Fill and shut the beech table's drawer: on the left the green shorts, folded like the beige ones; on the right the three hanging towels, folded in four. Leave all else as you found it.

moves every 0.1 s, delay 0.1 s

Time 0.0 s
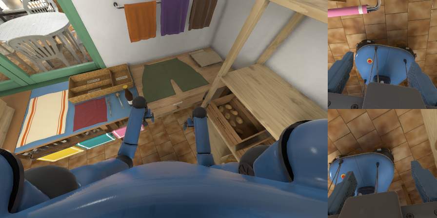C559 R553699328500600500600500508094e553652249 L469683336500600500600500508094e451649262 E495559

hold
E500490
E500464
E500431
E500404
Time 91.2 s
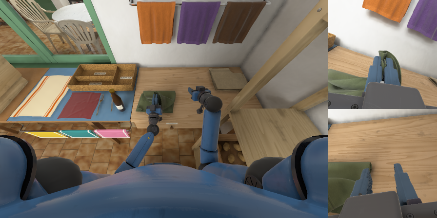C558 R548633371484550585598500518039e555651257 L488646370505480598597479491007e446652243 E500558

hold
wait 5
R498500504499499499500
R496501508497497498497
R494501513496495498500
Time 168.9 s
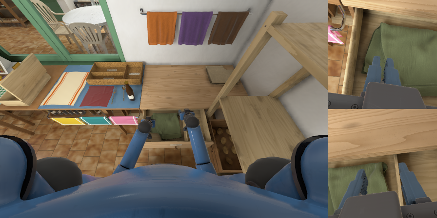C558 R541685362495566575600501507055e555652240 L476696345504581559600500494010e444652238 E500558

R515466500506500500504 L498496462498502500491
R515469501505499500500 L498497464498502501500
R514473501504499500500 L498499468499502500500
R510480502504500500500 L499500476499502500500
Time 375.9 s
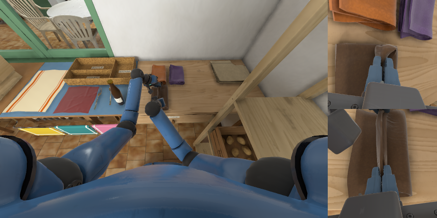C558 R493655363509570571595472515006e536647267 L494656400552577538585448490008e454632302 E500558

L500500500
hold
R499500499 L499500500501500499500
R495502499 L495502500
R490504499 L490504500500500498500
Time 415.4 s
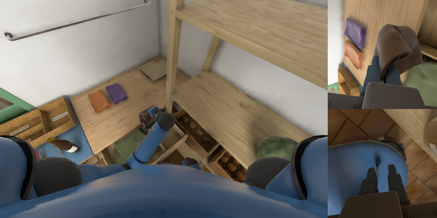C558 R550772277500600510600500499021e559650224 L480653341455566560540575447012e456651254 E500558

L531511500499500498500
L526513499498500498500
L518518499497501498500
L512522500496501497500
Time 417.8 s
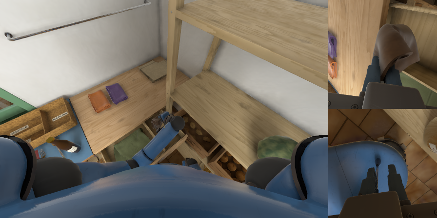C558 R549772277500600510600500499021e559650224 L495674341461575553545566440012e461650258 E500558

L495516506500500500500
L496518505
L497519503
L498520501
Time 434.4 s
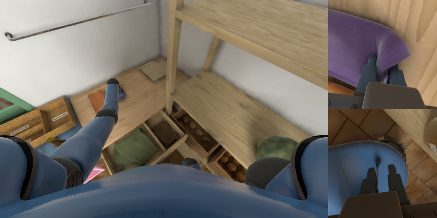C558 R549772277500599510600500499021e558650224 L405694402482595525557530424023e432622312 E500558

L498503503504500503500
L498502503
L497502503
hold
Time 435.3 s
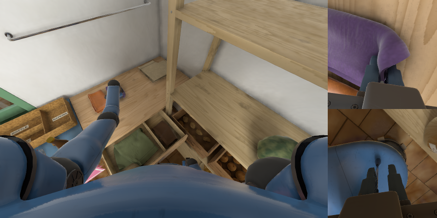C558 R549772277500599510600500499021e558650224 L404694404478593530555537425016e433624310 E500558

hold
L499502500500500500493
L499502500500500500493
L500502500500500500493
hold
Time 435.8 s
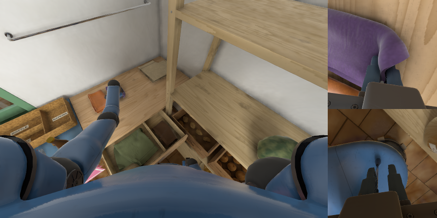C558 R549772277500599510600500499021e558650224 L404694404478593530555537425013e433624310 E500558

hold
hold
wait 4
L499497500501499501500
L499490501503499502500
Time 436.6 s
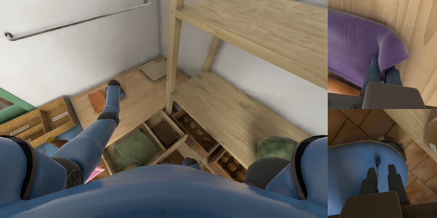C558 R549772277500599510600500499021e559650224 L404694404478593530555538426013e433624310 E500558

L499481501505500504500
L500474501506500505500
L500468501507500506500
L500464502508500506500
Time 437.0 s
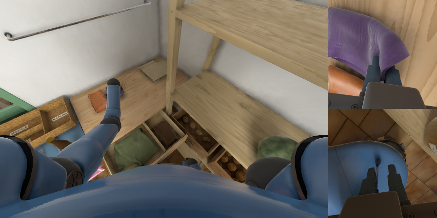C558 R550772277500600510600500499021e559650224 L404687404474590535554544428012e435628305 E500558

L501463502509500506500
L502463501508500506500
L504463500508500506500
L507464498507500506500
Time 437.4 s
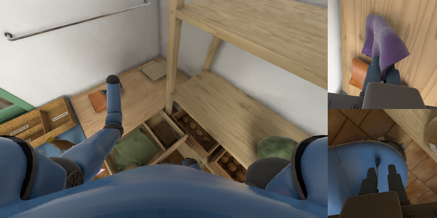C558 R550772277500600510600500499021e559650224 L404671405466583545549556434012e437633300 E500558

L511465495507500505500
L515467492507500505500
L518475489506500505500
L520485488504500504500
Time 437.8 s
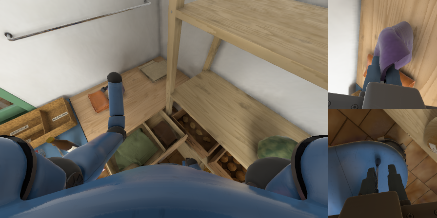C558 R550772277500600510600500499021e559650224 L410654402460574554544567441012e441636296 E500558

L522492486503500503500
L525494484503500502500
L527495482503500502500
L529495481
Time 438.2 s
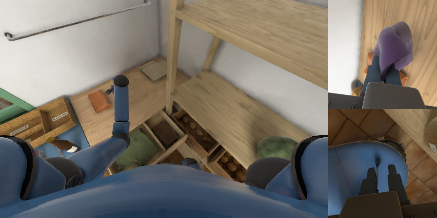C558 R550772277500600510600500499021e559650224 L420650395458570557542571443012e446641289 E500558

L531497480502500502500
L531497479503500502500
L531498479503500502500
L531498479
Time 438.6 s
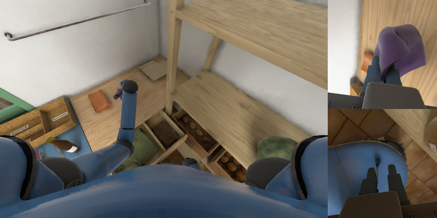C558 R549772277500600510600500499021e559650224 L432649387457568559541573445011e451644281 E500558

L530498479502500502500
L529499480
L528500480
L528501480
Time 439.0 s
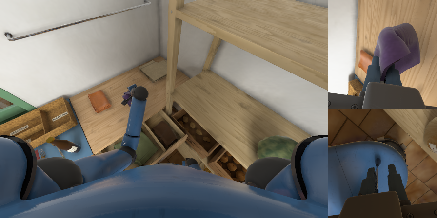C558 R549772277500600510600500499021e559650224 L447648377455566560539575447011e454647274 E500558

L528501480501500501500
L529501480
L529502480
L528502480
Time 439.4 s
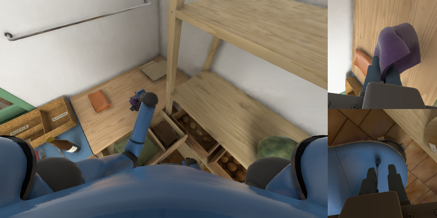C558 R550772277500600510600500499021e559650224 L460649368455566561539575447011e457648269 E500558

L528502480501500501500
L528503480
L527503480
L528503480
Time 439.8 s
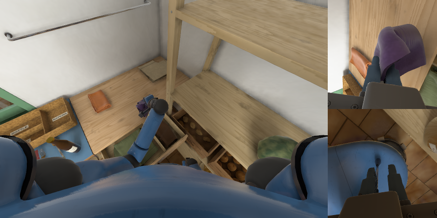C558 R549772277500600510600500499021e559650224 L471650360455565561539576448011e459649264 E500558

L530505480500502499500
L532508479499505499500
L531511479498506499500
L528514481497506498500
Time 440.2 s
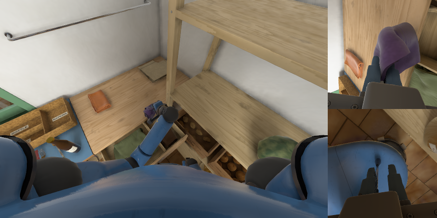C558 R549772277500600510600500499021e559650224 L486653349458567562537575445011e461649261 E500558

L521518485497506498500
L514522490497507499500
L509525494496507499500
L505526496497507499500
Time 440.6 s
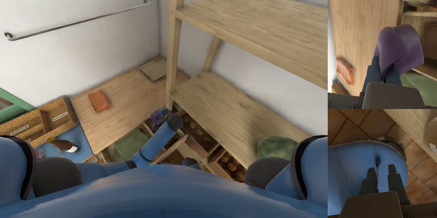C558 R549772277500600510600500499021e559650224 L494662343466570562534571438011e460650257 E500558

L502522498498506499500
L501516499498504499500
L501508500
hold
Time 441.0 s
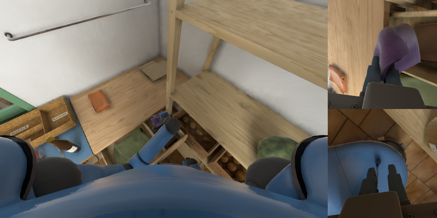C558 R550772277500600510600500499021e559650224 L495671342471573562532568434011e457651254 E500558

hold
L500500499499502501500
hold
hold
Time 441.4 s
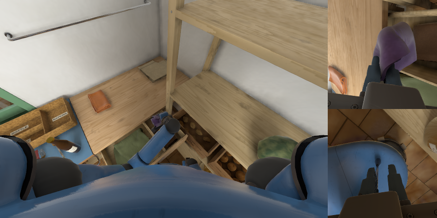C558 R549772277500600510600500499021e559650224 L495671342471573562530568433011e456651254 E500558

hold
hold
hold
hold
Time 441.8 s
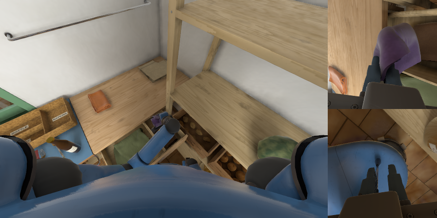C558 R549772277500600510600500499021e559650224 L495671342471573562530568433011e456651254 E500558

hold
hold
hold
hold
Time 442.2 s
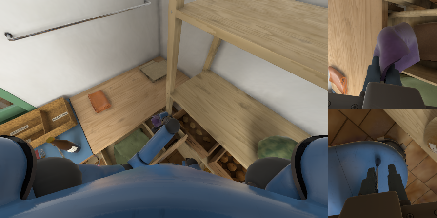C558 R549772277500600510600500499021e559650224 L495671342471573562530568433011e456651254 E500558

hold
hold
hold
hold
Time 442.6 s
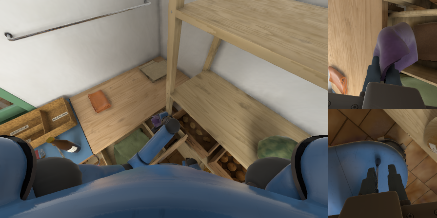C558 R549772277500600510600500499021e559650224 L495671342471573562530568433011e456651254 E500558

hold
hold
hold
hold
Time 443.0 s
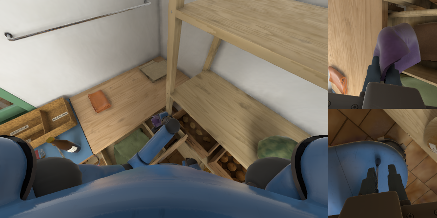C558 R549772277500600510600500499021e559650224 L495671342471573562530568433011e456651254 E500558

hold
hold
hold
hold
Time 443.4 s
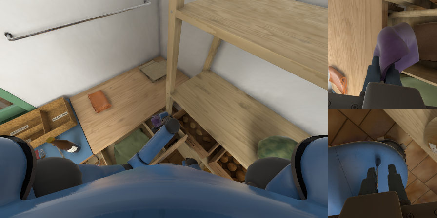C558 R549772277500600510600500499021e559650224 L495671342471573562530568433011e456651254 E500558

hold
hold
hold
hold
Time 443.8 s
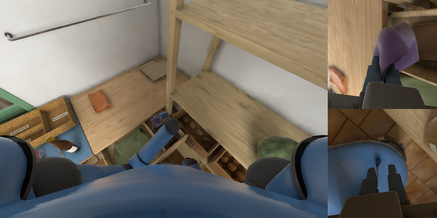C558 R549772277500600510600500499021e559650224 L495671342471573562530568433011e456651254 E500558

hold
hold
hold
L500500501
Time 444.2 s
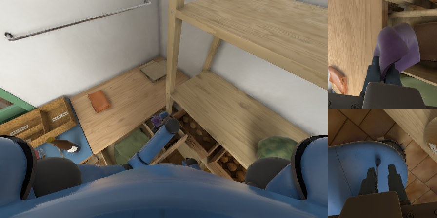C558 R549772277500600510600500499021e559650224 L495671342471573562530568433011e456651254 E500558

L498501503
L495504505
L492507507
L490510508
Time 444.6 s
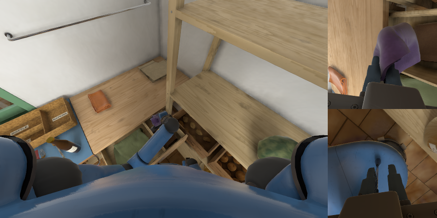C558 R549772277500600510600500499021e559650224 L494672344471573562530568433011e456651254 E500558

L491513507
L493516505
L497518502499501500500
L501519499498501499500
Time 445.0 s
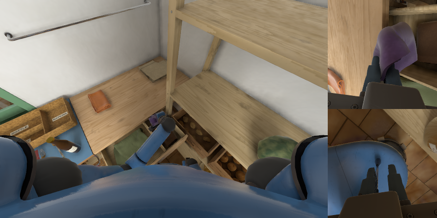C558 R550772277500600510600500499021e559650224 L490679347471573562530568433011e454651253 E500558

L503520497498500499500
L503520495497500499500
L505519493496500499500
L508518491495499498500
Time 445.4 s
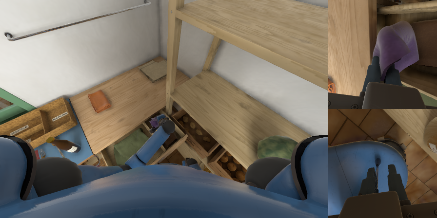C558 R549772277500600510600500499021e559650224 L491688345472576559532565431011e454652252 E500558

L510517489494498497500
L511516487494498497500
L511516487494498497500
L510515489493497497500
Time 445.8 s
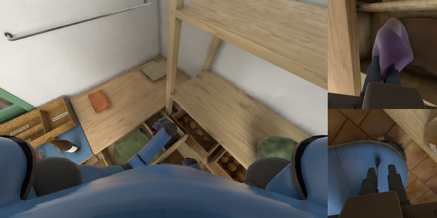C558 R549772277500600510600500499021e559650224 L496695340473581552536559428011e455651253 E500558

L509514490493497496500
L508514490493498496500
L508513490494498496500
L508513490494497496500
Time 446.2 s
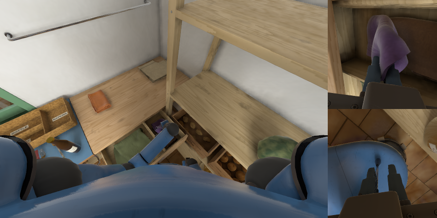C558 R549772277500600510600500499021e559650224 L499701336475586544541551424011e456651254 E500558

L508512490493497496500
L508512491493497496500
L507512491494497496500
L507512491494497496500
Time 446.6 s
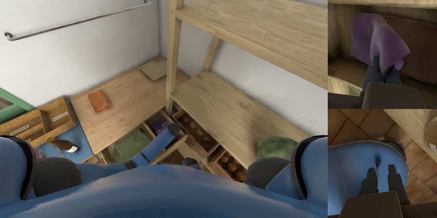C558 R549772277500600510600500499021e559650224 L503707332479591534547541422011e458651256 E500558

L507511491493498496500
L507511491493498495500
L507510491494497495500
L507510491494497496500
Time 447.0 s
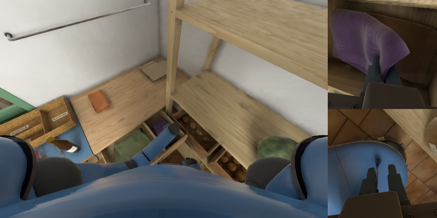C558 R549772277500600510600500499021e559650224 L506713328483595525552530420011e459650257 E500558

L507510492494497496500
L506510492494497495500
L505509492494498495500
L505509493494499496500
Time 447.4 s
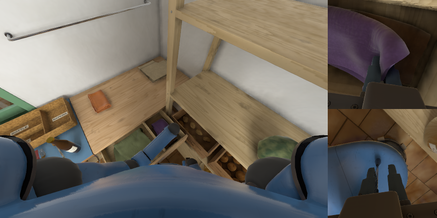C558 R549772277500600510600500499021e559650224 L509717324487598518556522420011e460650258 E500558

L505508494494499496500
L504506495494498495500
L503505496
L502503497498499498515
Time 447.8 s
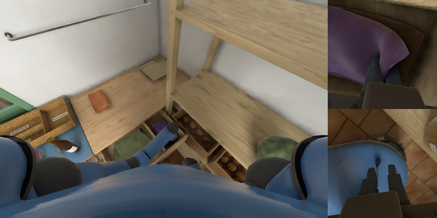C558 R549772277500600510600500499021e559650224 L511720322494599508559511420011e460650259 E500558

hold
L501500498499500499531
L502498497
L504497495
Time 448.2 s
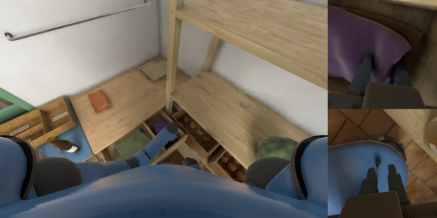C558 R549772277500600510600500499021e559650224 L512721321495600507559509420042e460650259 E500558

L505497494
L504496494
L503493495
L503490496
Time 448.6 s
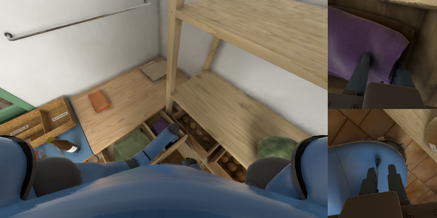C558 R549772277500600510600500499021e559650224 L513719318495600507560509420042e460650258 E500558

L502487497
L502484497
L502480498501500501500
L501478499503500503500
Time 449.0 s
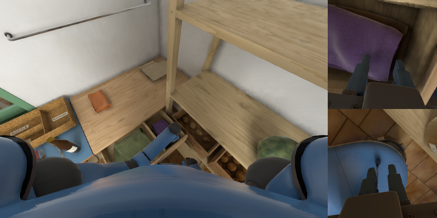C558 R549772277500600510600500499021e559650224 L514713317495600507560509420042e460650257 E500558

L499477502505500504500
L496476505507500505500
L490477510507500506500
L486481514507500506500
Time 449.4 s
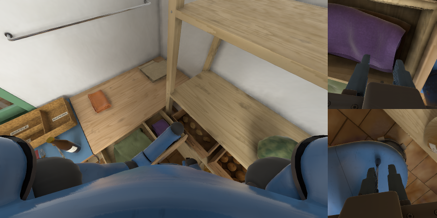C558 R549772277500600510600500499021e559650224 L514704318490598515559518421042e460650257 E500558

L485486515506500505500
L487491512505500504500
L492495507
L498498502502500501500
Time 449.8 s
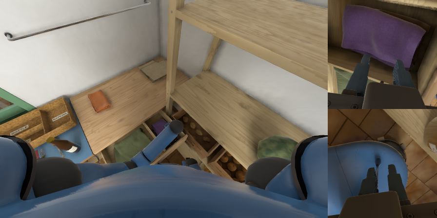C558 R550772277500600510600500499021e559650224 L507697324482595524557530423042e459650256 E500558

hold
hold
L495495502500500501503
L490489504501500501505
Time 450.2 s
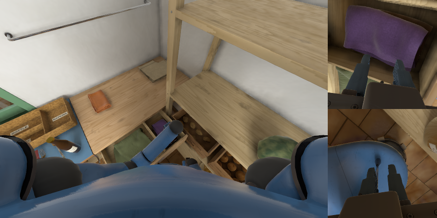C558 R549772277500600510600500499021e559650224 L507696324481595525557531424042e459651256 E500558

L484481505503500502500
L479476507504500503510
L474473509505500504500
L470473511506500504514
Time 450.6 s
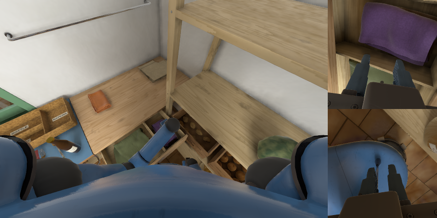C558 R549772277500600510600500499021e559650224 L499687327478593530555537425042e457651255 E500558

L468476511505500504500
L466481511504499504515
L464485511503499503500
L463488511502500502500
